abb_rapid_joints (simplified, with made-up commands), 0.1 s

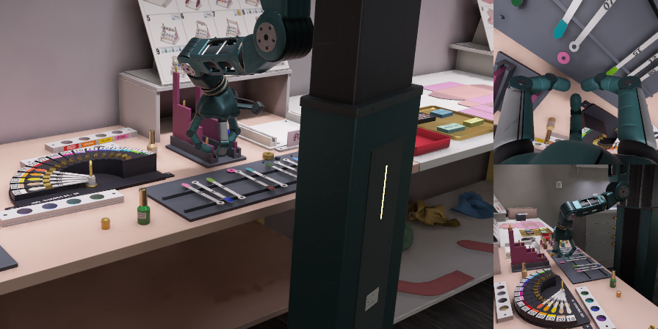R joints 9 -10 90 -40 -78 -87, 300 -101 55, 1 1 -100, 6 100 1, 20, tips 0 -18 136, 16 9 136, -16 9 136. Torso joints 835. Base. Camera -684 1039 564, 58 -74 -33, -78 -63 4
MoveAbsJ [8.7,-10.4,90.2,-39.9,-78.3,-86.9], v10, fine, tool0;
g_MoveTo 19.7;
Set_thumb [0.0,-18.2,136.1];
Set_index [15.6,9.0,136.0];
Set_middle [-15.9,9.2,135.9];
Set_torso [835.1];
Set_base [0.0,0.0,0.0];

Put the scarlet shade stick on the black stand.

MoveAbsJ [18.1,-9.9,88.6,-40.1,-77.5,-86.1], v400, fine, tool0;
g_MoveTo 20.0;
Set_thumb [0.0,-17.9,136.1];
Set_index [15.8,8.8,135.9];
Set_middle [-15.3,8.9,135.9];
Set_base [-0.2,0.0,0.0];
